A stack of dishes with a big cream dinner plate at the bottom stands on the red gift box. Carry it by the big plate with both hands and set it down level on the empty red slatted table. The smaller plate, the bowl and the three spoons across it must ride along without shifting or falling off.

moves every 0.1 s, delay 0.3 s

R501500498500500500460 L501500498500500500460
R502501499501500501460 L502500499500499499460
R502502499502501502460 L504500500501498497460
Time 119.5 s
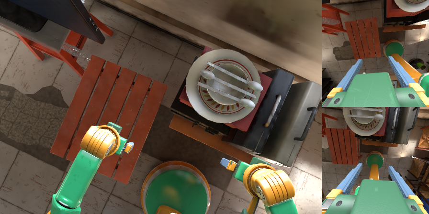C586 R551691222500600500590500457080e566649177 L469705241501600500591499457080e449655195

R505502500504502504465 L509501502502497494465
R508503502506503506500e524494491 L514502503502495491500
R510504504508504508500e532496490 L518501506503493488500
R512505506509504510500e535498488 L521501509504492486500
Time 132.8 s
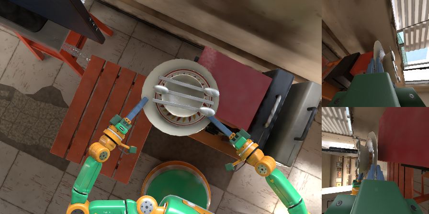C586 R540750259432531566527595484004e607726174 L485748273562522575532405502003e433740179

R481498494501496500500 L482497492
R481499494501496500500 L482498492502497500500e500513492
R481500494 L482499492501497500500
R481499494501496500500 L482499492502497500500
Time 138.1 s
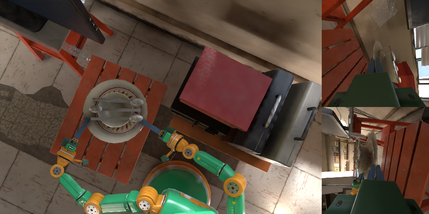C586 R479804256419532549531595490004e567770196 L422803258543522587530405509003e435794171

R500519497e498522500 L503518499e500521501
R500517497e498521500 L503516499e500521501
R500517497e498522500 L503516500e500522502
R500519498e498523500 L503518500e500523502
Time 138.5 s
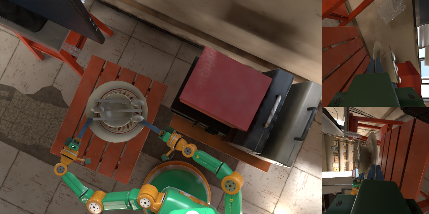C586 R479814256419532549531595490004e567780196 L422813258543522587530405509003e435804171

R499519498e498524500 L503518500e500523501
R499520497e498524500 L503519499e500523501
R499520497e498524500 L503519499e500523501
R500520498e498524500 L503519500e500523502
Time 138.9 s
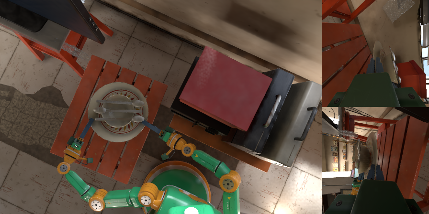C586 R479823256419532549531595490004e567789196 L423822258543522587530405509003e435813171

R500521498e498525501 L503519500e500524502
R499520498e498524500 L503519500e500523501
R499520497e498524500 L503519500e500523501
R500520497e498523500 L503519499e500523501
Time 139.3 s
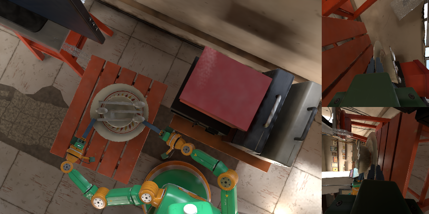C586 R479833256419532549531595490004e567799196 L423832258543522587530405509003e435823171

R499519498e498524500 L503518500e500523501
R499517498e498521500 L503516500e500522501
R499514498e498519500 L503512500e500520501
R499510498e498515500 L503508500e500515501
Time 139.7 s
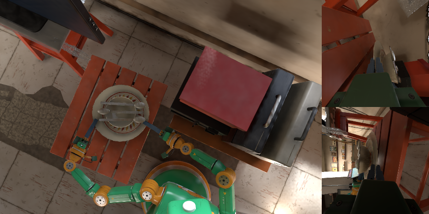C586 R479843256419532549531595490004e567809196 L423842257543522588530405509003e435833171

R500506498e498510500 L503505500e500510501
Re499507501
R499499498
hold
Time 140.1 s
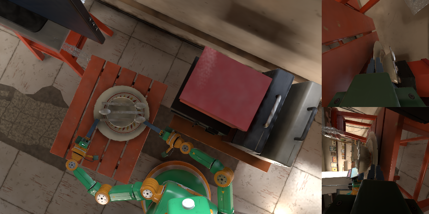C586 R479849256419532549531595490004e567816196 L423848258543522588530405509003e434841171

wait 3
R500499498 L503498499
R500500498 L503499499
R500501498e498504500 L503500500e500504501
R500501498 L503500500e500505502
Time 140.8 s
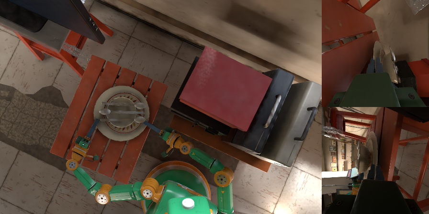C586 R479850256419532549531595490004e567817196 L422849258543522588530405509003e434842171

R499501498 L503500500
R500502499e498506500 L503501500e500505501
R500503498 L503502500e500506502
R501498499e498498500 L501499499500500500500e500500502
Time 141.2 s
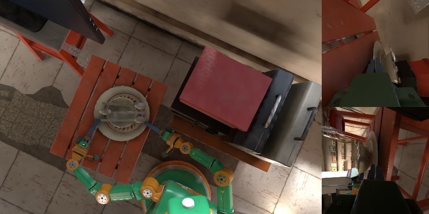C586 R479851255419532549531595490004e567819196 L423850258543522588530405509003e434843171

Le500498501
hold
R501499499501500500500
hold
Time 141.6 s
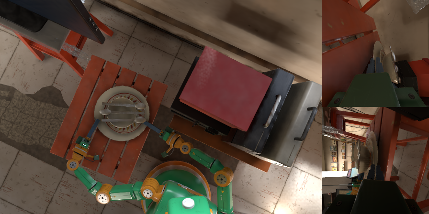C586 R479852255419531549531595491004e567819196 L423850257543521588530405508003e434844171

R500500499500500500510 L500499500501500500510
R500499499500500500507 L500499500500500500507
hold
L501500499
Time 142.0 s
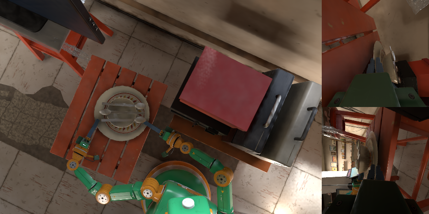C586 R479852256418531549531595490004e567820196 L423850257543521588530405508003e434844170

hold
R502499498 L499499497
R505498496 L498498495
R510496494 L496496490
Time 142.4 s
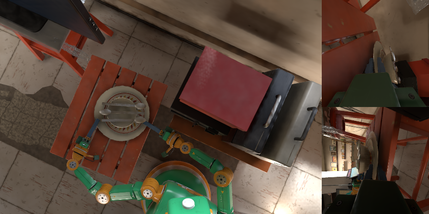C586 R479851256418531549531595490014e567819196 L423850258543521588530405509010e434844171

R515493492 L493494485
R519488490 L490490481e500499498
R522482490 L489487478
R522477491 L490484479
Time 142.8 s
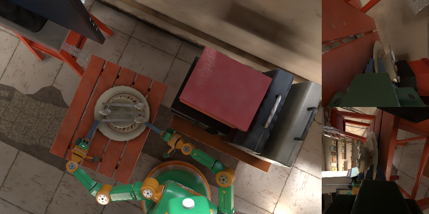C586 R482851254419531549531595490011e570818196 L422849255543522588530405509010e434844170

R519473493 L492482483e499495501
R514470497 L494480488
R509469499e503480489 L496480492
R505474500 L498484495
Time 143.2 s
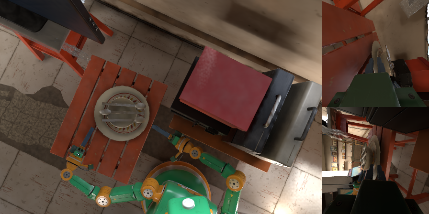C586 R491843250419531549530595490011e579811192 L417844246543522588530405509010e434842168

R503483501 L500489498
R502492500 L501494500
R501497499 L501497500501500500500
hold
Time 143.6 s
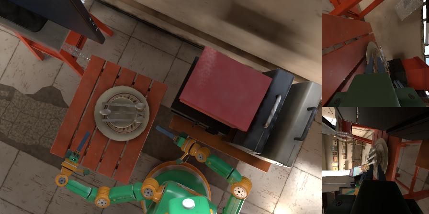C586 R495831250419532549531595490011e582802188 L415836242543522588530405509010e434838169

L500500499
hold
hold
hold
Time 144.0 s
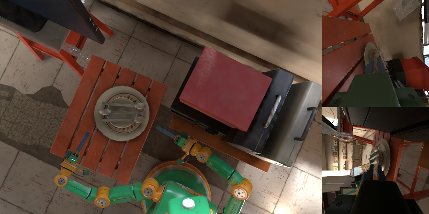C586 R496829250419531549531595490011e582801187 L415835242543521588530405508010e433837169

R501500500
R501500501 L501499500
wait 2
R500492499501500500540 L501493500500500500540
R500486499501500500540 L501486500500500500540
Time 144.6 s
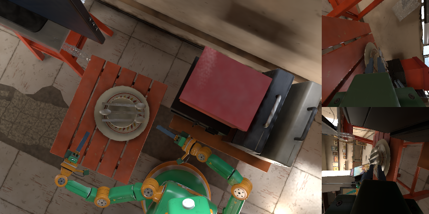C586 R496829250418531549531595490011e582801187 L415835242543521588530405508010e433837169

R500490499500500500540 L500489499500500500540
R500497499500500500526 L500496500500500500520
R501499500
hold
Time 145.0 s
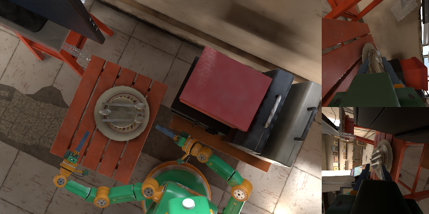C586 R496825250418531549531595491045e581800186 L415831242543522588530405508050e433836169

L501500499
hold
R500500499
hold
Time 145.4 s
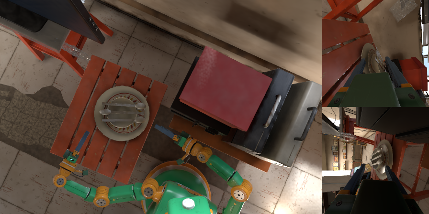C586 R496825250419531549531595491060e581799186 L415831242543522588530405508060e433835170

hold
hold
hold
hold
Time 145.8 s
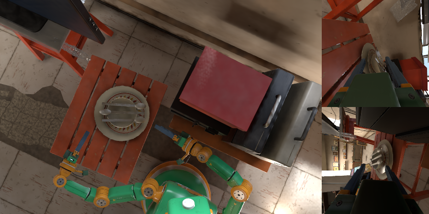C586 R496825250419531549531595491060e581799186 L415831242543522588530405508060e433835169

hold
hold
hold
hold
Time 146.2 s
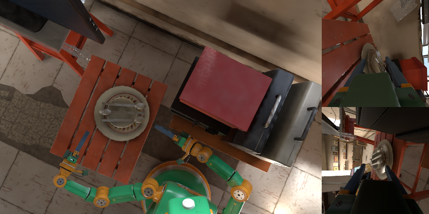C586 R496825250419531549531595491060e581799186 L415831242543522588530405508060e433835169

done
